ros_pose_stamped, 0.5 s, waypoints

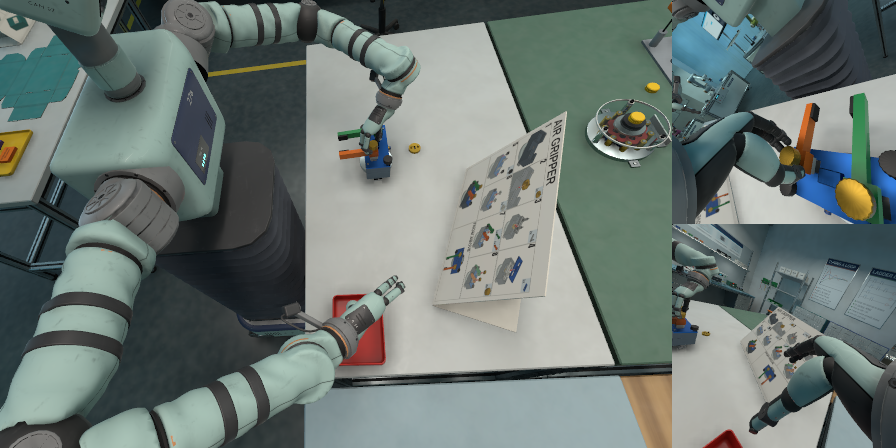R 388 -307 1086, 14 50 -85, 88 32 34, 81, tips 13 -10 103, 18 89 104, 3 90 105. L 422 130 989, 0 -1 -100, 66 75 0, 32, tips 13 -17 105, 18 -62 106, 3 -61 105. Base. Camera 386 -480 1714, -9 46 -88, 99 -3 -12
right_pose: {position: {x: 0.3875, y: -0.3068, z: 1.0861}, orientation: {x: -0.520, y: -0.810, z: -0.260, w: 0.079}}
right_gripper: {position: 0.0806}
right_thumb: {thumb_x: 0.0126, thumb_y: -0.0103, thumb_z: 0.1033}
right_index: {index_x: 0.0178, index_y: 0.0890, index_z: 0.1043}
right_middle: {middle_x: 0.0034, middle_y: 0.0896, middle_z: 0.1053}
left_pose: {position: {x: 0.4218, y: 0.1304, z: 0.9888}, orientation: {x: 0.353, y: 0.936, z: -0.002, w: 0.003}}
left_gripper: {position: 0.0316}
left_thumb: {thumb_x: 0.0133, thumb_y: -0.0174, thumb_z: 0.1047}
left_index: {index_x: 0.0182, index_y: -0.0618, index_z: 0.1055}
left_middle: {middle_x: 0.0032, middle_y: -0.0614, middle_z: 0.1055}
base: {forward: 0.0000, left: 0.0000, turn_left: 0.000}

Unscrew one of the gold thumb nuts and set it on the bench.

right_pose: {position: {x: 0.3875, y: -0.3077, z: 1.0858}, orientation: {x: -0.520, y: -0.810, z: -0.261, w: 0.079}}
left_pose: {position: {x: 0.4215, y: 0.1303, z: 0.9900}, orientation: {x: 0.574, y: 0.819, z: -0.001, w: 0.000}}
left_gripper: {position: 0.0313}
left_thumb: {thumb_x: 0.0132, thumb_y: -0.0172, thumb_z: 0.1047}
left_index: {index_x: 0.0181, index_y: -0.0623, index_z: 0.1055}
left_middle: {middle_x: 0.0032, middle_y: -0.0616, middle_z: 0.1055}
base: {forward: 0.0001, left: 0.0001, turn_left: 0.000}
